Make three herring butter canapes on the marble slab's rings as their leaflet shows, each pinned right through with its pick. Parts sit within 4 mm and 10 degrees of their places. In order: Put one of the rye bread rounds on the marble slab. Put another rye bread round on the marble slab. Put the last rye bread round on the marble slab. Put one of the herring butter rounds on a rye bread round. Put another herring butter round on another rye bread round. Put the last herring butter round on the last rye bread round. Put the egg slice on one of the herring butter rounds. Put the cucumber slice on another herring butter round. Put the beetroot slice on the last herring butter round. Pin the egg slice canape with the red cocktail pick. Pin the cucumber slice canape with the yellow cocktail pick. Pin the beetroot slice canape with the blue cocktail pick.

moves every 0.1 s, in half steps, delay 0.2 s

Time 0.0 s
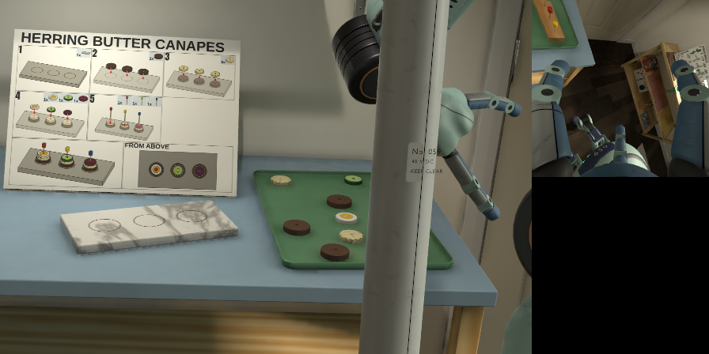C520 R571587520563559551574473439142t500418647i571541647m429541647e579484458

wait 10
B504502499
B515506496
B529511492
B541516488
B550519486
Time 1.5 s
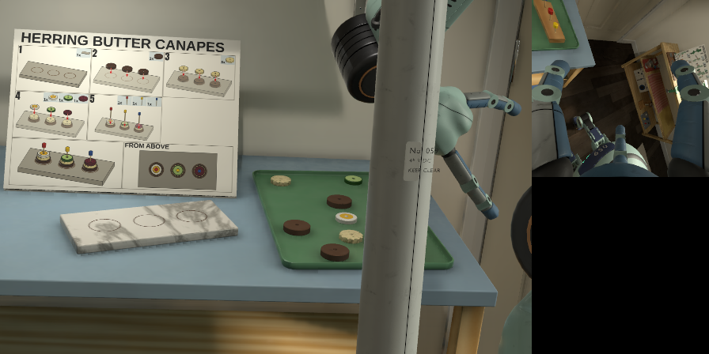C520 R570587523563559551574474438142t500418647i571541647m429541647e576484463

B553520486
B551520486
B545518487
B536514490
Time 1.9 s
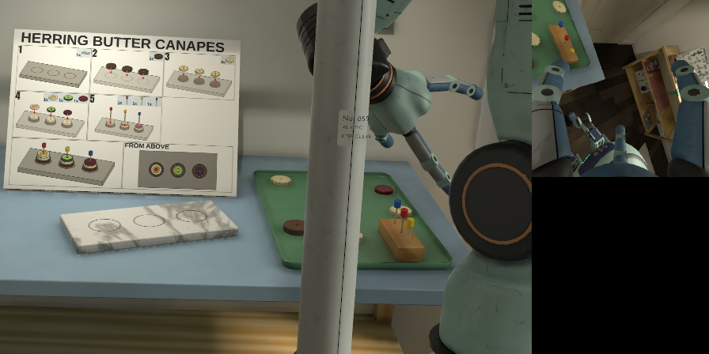C520 R560587545565559548571473435142t500418647i571541647m429541647e564484484

B524509494
hold
hold
hold
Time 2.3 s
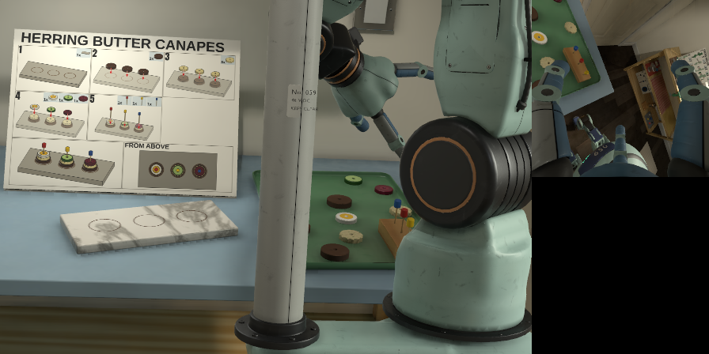C520 R555587559567559546570473433142t500418647i571541647m429541647e559484495

hold
hold
hold
hold
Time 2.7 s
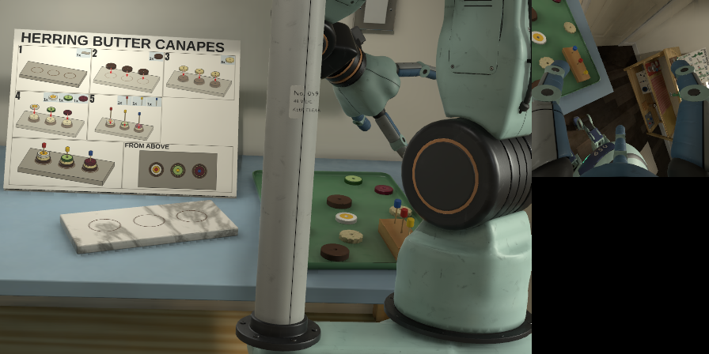C520 R556587557567559546570473433142t500418647i571541647m429541647e559484495

hold
hold
hold
R501504502502504503500t500512500i490494500m510494500
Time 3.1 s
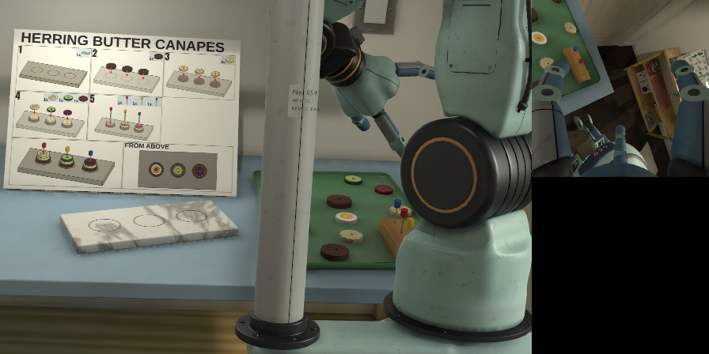C520 R555587558567559546570473433142t500418647i571541647m429541647e559484495

R505508504504508509500
R505514506508512514500t500511499i491495499m509495499
R506516508510514517500t500507499i491495499m509495499
R507520510511518522500t500506500i490495500m510495500
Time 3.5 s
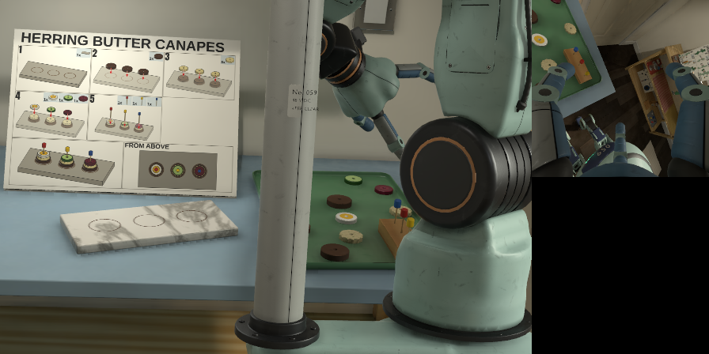C520 R556588558566560545568477431129t500428647i563536647m437536647e559484495

R508522511512522523500t500505500i490494500m510494500
R506522511512522523500t500506500i489494500m511494500
R504522512514522525500t500507500i490494500m510494500
R503522510515522524500t500508500i490494500m510494500
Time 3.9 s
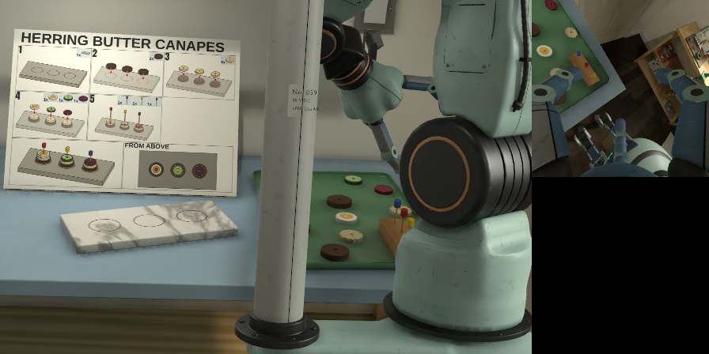C520 R557592560562566541560493421107t500436647i552530647m448530647e559484496

R503522510514524522500t500508500i490494496m510494496
R501520512512524523500t500509500i490494493m510494493
R500520510512524523500t500509500i492495492m508495492
R499522508511524522500t500510499i495497494m505497494
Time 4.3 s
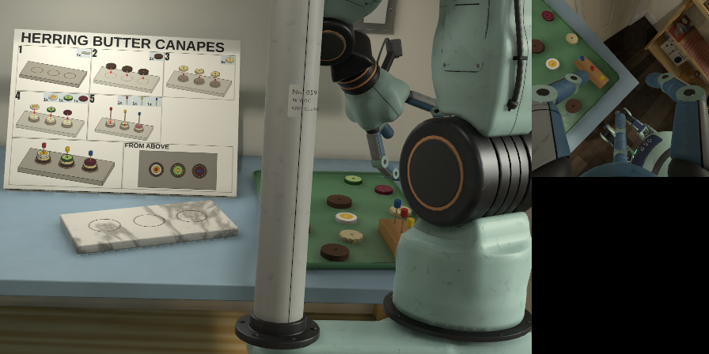C520 R558598563556574537542513410078t500446647i538522645m462522645e558485497

R497522510511526522500t500512493i496498495m504498495
R497520510513526520500t500512490i498499497m502499497
R497520510513526520500t500508497i495497497m505497497
R496522508510526520500t500511500i485492493m515492493
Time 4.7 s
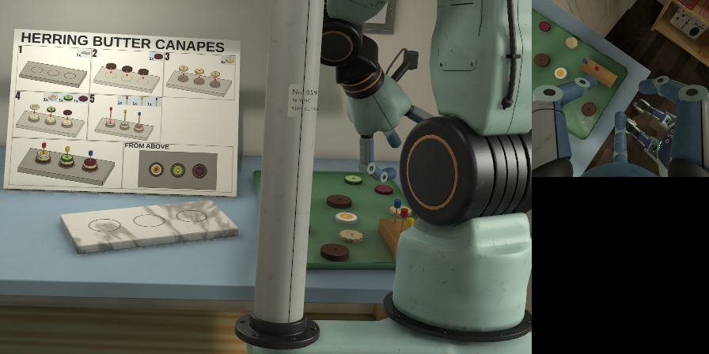C520 R557603565550580534521527406057t500460643i530517636m470517636e557485500

R496522508510526520500t500499501i501500500m499500500
R494522509510528520500t500500495i502501501m498501501
R493520508508530521500t500496495i508505503m492505503
R492520506507530520500t500499496
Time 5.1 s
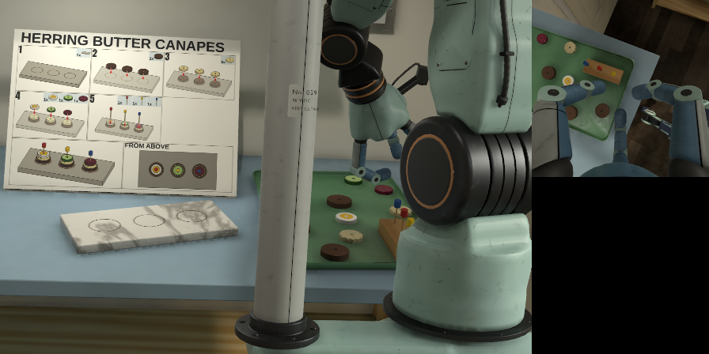C520 R556608567545584531500535406037t500469641i521512632m479512632e556486502

R492522506507528520500
R493522508506528518500
R493522508506530518500i501500500m499500500
R490522507506530518500
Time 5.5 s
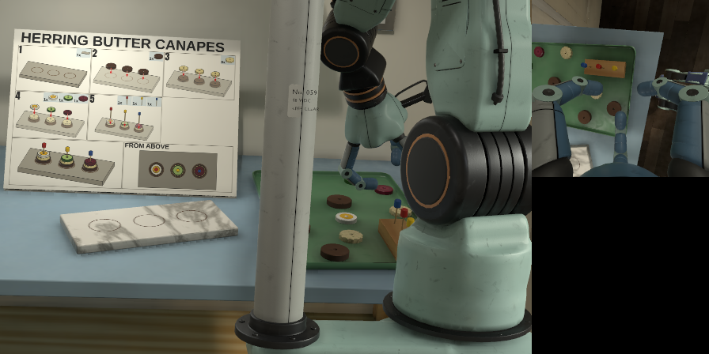C520 R554613569537589526470538412052t500466635i529517635m471517635e554487507

R489522506505532516500
R489522506505532516500
R488522507505530516500
R489522506502532516500
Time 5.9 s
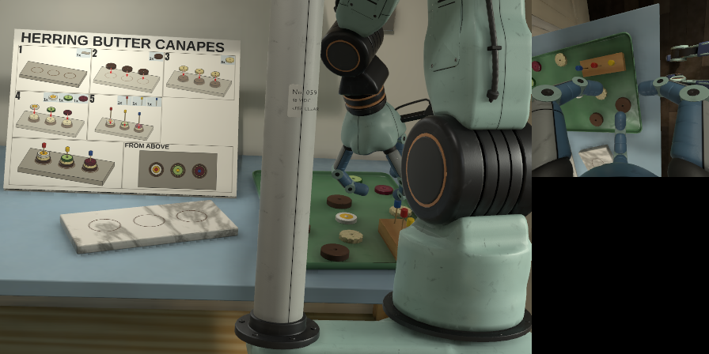C520 R552618570531593521446536424052t500466635i530517635m470517635e553489512

R489522506502532516500
R488524504501532514500
R486522505501532514500
R488522507501532514500
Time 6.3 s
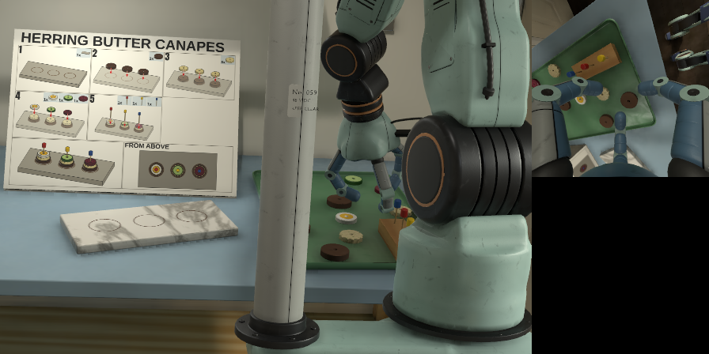C520 R549623571524596516425529441052t500466635i530517635m470517635e552491517

R486524505501532514500
R486524505500532513500
R485524506498532514500
R486524505497532512500
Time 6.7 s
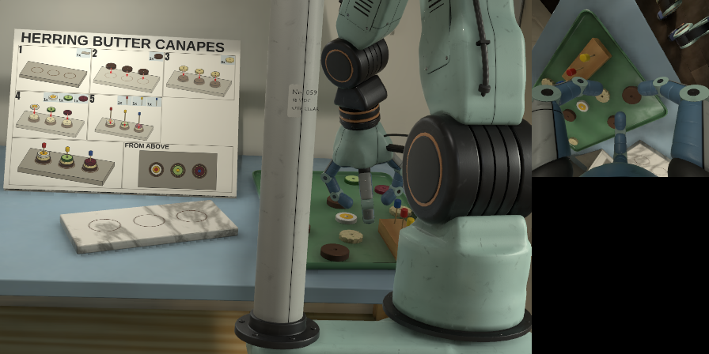C520 R547628572518598512411521459052t500466635i530517635m470517635e551493521

R485522506497532512500
R483524508497534512500
R483524508497532512500
R485522506497530512500
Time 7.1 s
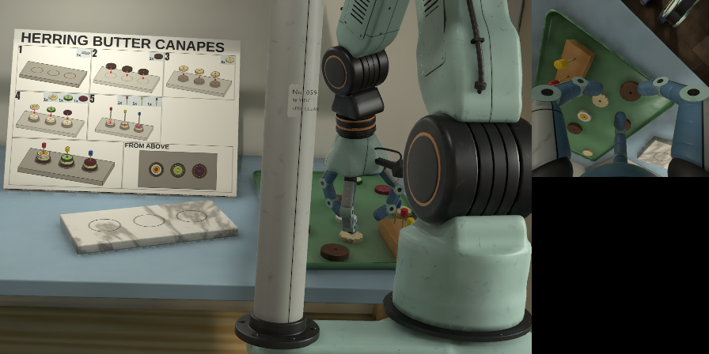C520 R543633573511599506402512483052t500466635i530517635m470517635e550496527

R485520506496528511500
R488516507497522510500
R491512504498514507500
R496506501498508504500
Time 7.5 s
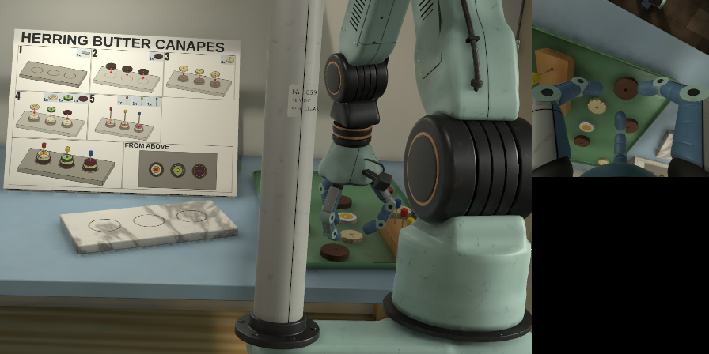C520 R539638574503600501400503506052t500466635i530517635m470517635e550500533

hold
hold
hold
R498504501
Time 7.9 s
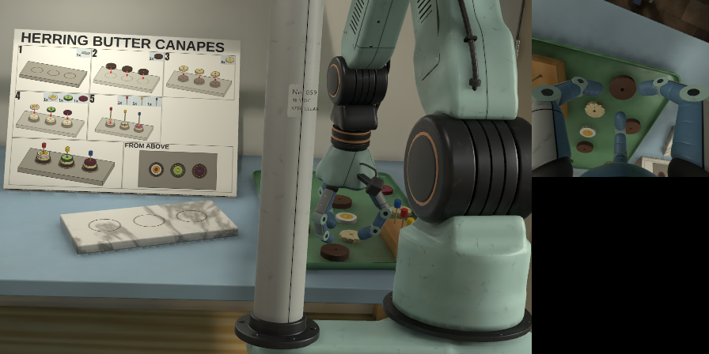C520 R538640575500600500401500514052t500466635i530517635m470517635e550501535

R497508502
R497510502
R498510501
R497510500
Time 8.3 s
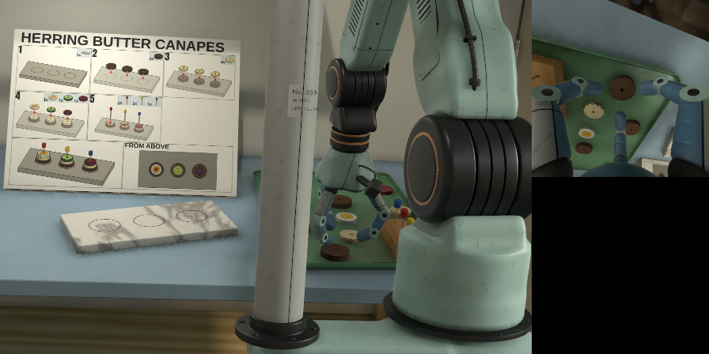C520 R537641575500600500401500513052t500466635i530517635m470517635e550502535

R496510501
R497510502
R498510501
R497510500
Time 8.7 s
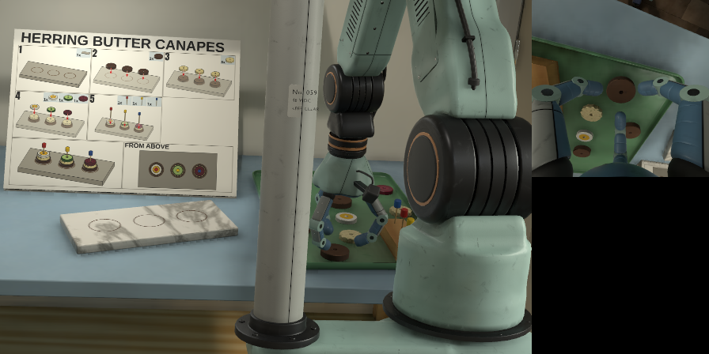C520 R537643575500600500401500513052t500466635i530517635m470517635e549503537

R497510500
R498510501
R498510501
R500510500
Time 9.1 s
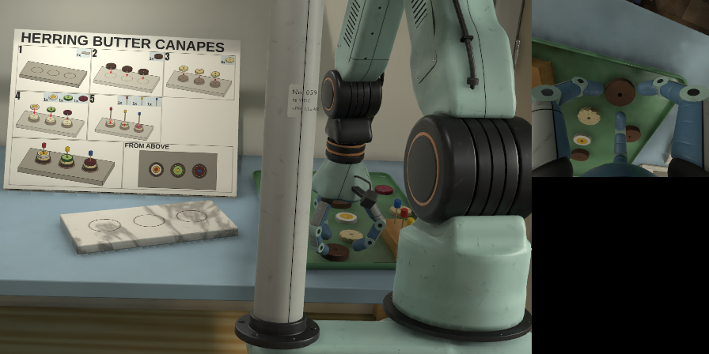C520 R536646575500600500401500513052t500466635i530517635m470517635e548505539

R500510500
R500510500
R500510500
R500508500
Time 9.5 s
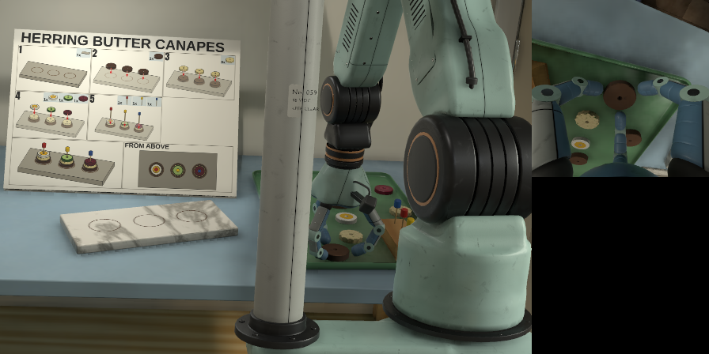C520 R536648576500600500401500513052t500466635i530517635m470517635e548506540

R500508500502500499500
R500500500500500500500
hold
hold
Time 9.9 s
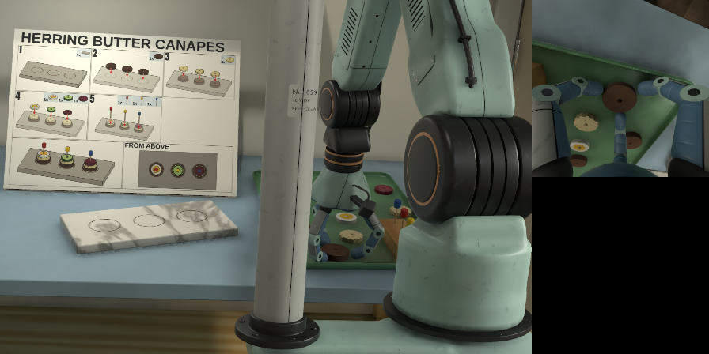C520 R536649576500600500401500513052t500466635i530517635m470517635e547507541

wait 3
Rt500502499i497498498m503498498
Rt500505498i495497498m504498498
Rt500505498m504498498
Ri497498499m503498499
Ri495497499m505497499
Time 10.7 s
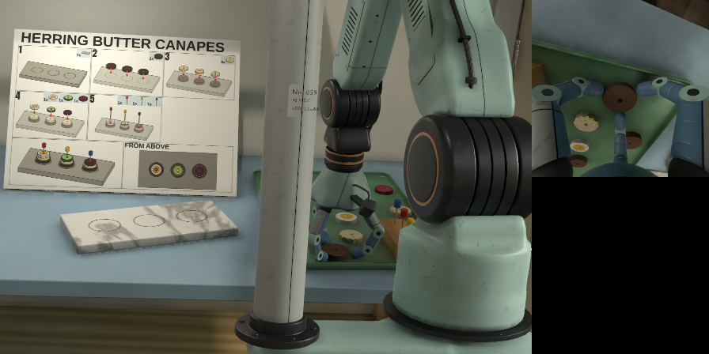C520 R536649576500600500401500513046t500469634i527515633m473515633e547507541

hold
Rt500497500i499500499m501500499
Rt500500499i496499498m503499498
Rt500503499i494497497m506497497
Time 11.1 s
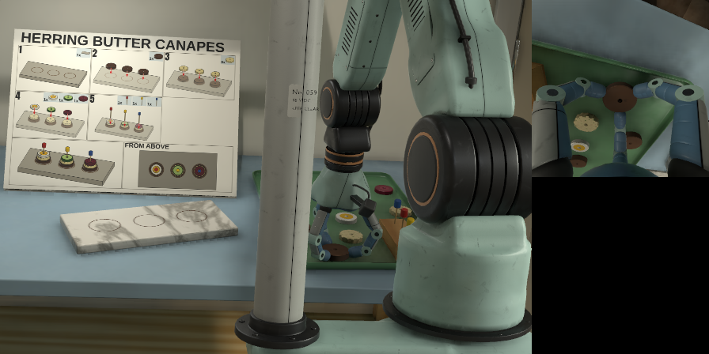C520 R536649576500600500401500513041t500470633i524513633m476514633e547507541

Rt500504499i492496496m508496496
hold
R499488498t500503499
R494472499
